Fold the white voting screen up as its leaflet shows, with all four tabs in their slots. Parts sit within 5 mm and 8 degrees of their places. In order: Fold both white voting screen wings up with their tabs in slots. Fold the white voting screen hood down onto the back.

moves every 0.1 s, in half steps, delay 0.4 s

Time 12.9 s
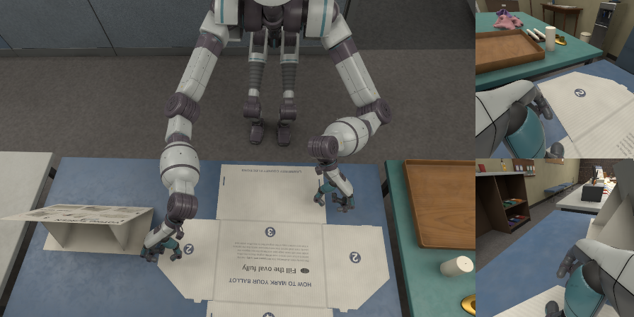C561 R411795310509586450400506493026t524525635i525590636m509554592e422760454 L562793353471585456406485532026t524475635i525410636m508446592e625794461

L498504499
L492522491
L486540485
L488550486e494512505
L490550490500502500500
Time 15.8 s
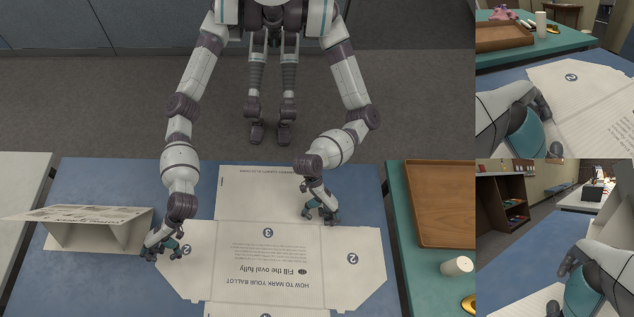C561 R411794310509586450400506493028t524524633i525591635m509554593e422760454 L550807345472585456406486532029t524475633i524406636m508446593e613797457

R487500500 L558462483i500501499e533478499
R483502502 L574456475e538472499
R480504503 L582458464500498500500i500500499e535468496
R482502501500502500500 L581464455500496497500e526466492
R482504501 L573474445498494496500e514468485
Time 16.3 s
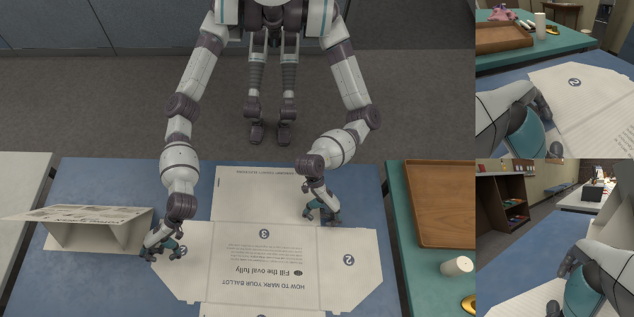C561 R410794310509586450400506493028t524524633i525591635m509554593e422760454 L555803344472585456406485532028t524476633i524408636m508446593e618794458

R483502500 L569482437498492496500e502468481
R483502500 L565492429499492494500e492470477
R483500500 L559498424499492494500e483468472
R482504501 L554506421496492495500e475468469
R482500501 L551508418496492495500
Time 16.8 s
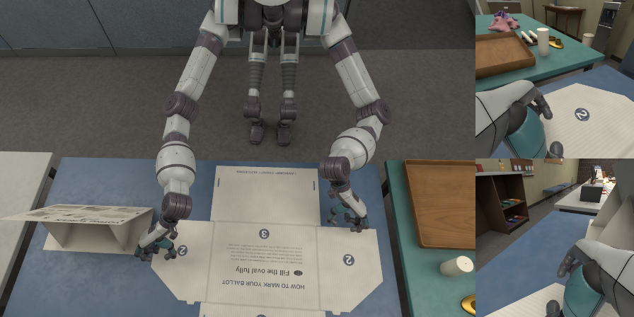C561 R405795310508586450400506494028t524524633i525592635m509554593e420760454 L576794332475586455405487529028t524476633i524408635m508446593e624786455

R480502503 L549512417496492495500
R480502503 L545514419496492495500
R484502501 L535512433496494495500
R490502500 L523510452
L512504474497496498500
